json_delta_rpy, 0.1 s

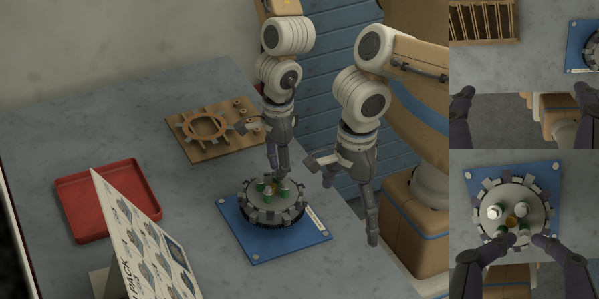R 347 -95 126, -1 1 -100, -13 -99 0, 19, tips 0 -18 146, 0 17 147. L 347 171 249, 0 0 -100, 0 -100 0, 126, tips 0 75 146, 0 -74 147. Base. Camera 862 920 1128, -28 -71 -64, -92 39 -3

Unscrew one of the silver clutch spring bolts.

{"right": {"rotation": {"roll": 0.0, "pitch": -0.3, "yaw": -12.2}}}
